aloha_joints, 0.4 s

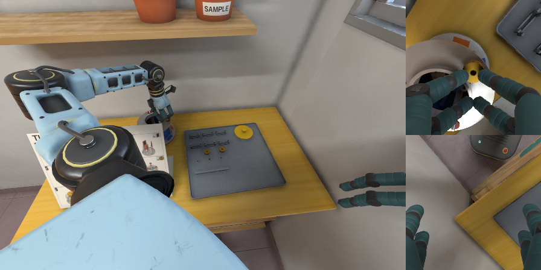R joints -46 147 64 110 -56 80 138, 400 -100 1161, 0 0 -100, -29 96 0, 112, tips 19 -66 131, 19 66 131, -19 66 131, -19 -66 131. L joints 88 105 -103 96 -91 74 -92, 313 584 956, 1 1 -100, 13 -99 -1, 9, tips 19 13 130, 19 -13 130, -19 -7 129, -19 7 129. Torso joints 771. Base. Head 49 50. Camera 100 58 1468, 42 49 -76, 76 -65 0
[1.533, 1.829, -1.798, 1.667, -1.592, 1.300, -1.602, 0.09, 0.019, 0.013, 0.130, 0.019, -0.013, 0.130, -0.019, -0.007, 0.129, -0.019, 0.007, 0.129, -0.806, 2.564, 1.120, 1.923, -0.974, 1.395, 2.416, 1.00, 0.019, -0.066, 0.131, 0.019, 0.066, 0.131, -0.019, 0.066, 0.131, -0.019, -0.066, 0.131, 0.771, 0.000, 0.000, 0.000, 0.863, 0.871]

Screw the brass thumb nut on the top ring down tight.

[1.528, 1.772, -1.798, 1.558, -1.561, 1.306, -2.718, 0.08, 0.018, 0.013, 0.130, 0.019, -0.011, 0.129, -0.019, -0.010, 0.130, -0.019, 0.010, 0.130, -0.807, 2.568, 1.121, 1.916, -0.972, 1.398, 2.413, 1.00, 0.019, -0.066, 0.131, 0.019, 0.066, 0.131, -0.019, 0.066, 0.131, -0.019, -0.066, 0.131, 0.770, 0.000, 0.000, 0.000, 0.860, 0.870]
